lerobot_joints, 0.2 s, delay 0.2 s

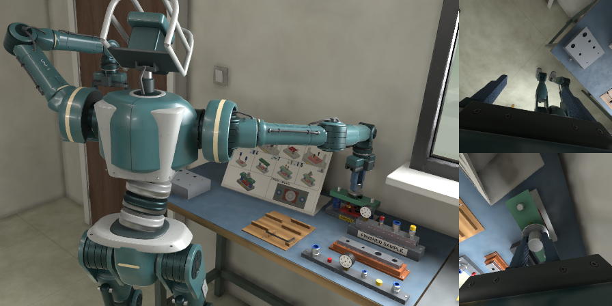R joints 86 78 -99 56 -83 79 110, 398 -659 931, 0 0 -100, 74 -68 0, 27. L joints -16 133 31 116 131 -80 40, 364 269 1161, 0 0 -100, 0 -100 0, 110. Torso joints 429. Base. Camera -1138 -439 1597, 92 15 -36, 18 -98 5
{"right_j1.pos": 86.0, "right_j2.pos": 77.8, "right_j3.pos": -99.2, "right_j4.pos": 55.7, "right_j5.pos": -83.2, "right_j6.pos": 78.9, "right_j7.pos": 109.9, "right_grip.pos": 24, "left_j1.pos": -16.3, "left_j2.pos": 132.9, "left_j3.pos": 31.0, "left_j4.pos": 116.0, "left_j5.pos": 130.6, "left_j6.pos": -79.8, "left_j7.pos": 40.2, "left_grip.pos": 100, "t1.pos": 428.9, "forward.pos": 0.0, "left.pos": 0.0, "turn_left.pos": 0.0}

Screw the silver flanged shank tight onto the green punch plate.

{"right_j1.pos": 89.9, "right_j2.pos": 77.7, "right_j3.pos": -104.6, "right_j4.pos": 55.9, "right_j5.pos": -81.7, "right_j6.pos": 78.0, "right_j7.pos": 163.1, "right_grip.pos": 0, "left_j1.pos": -16.2, "left_j2.pos": 133.1, "left_j3.pos": 30.8, "left_j4.pos": 115.8, "left_j5.pos": 130.9, "left_j6.pos": -79.8, "left_j7.pos": 40.0, "left_grip.pos": 100, "t1.pos": 427.9, "forward.pos": 0.0, "left.pos": 0.0, "turn_left.pos": 0.0}
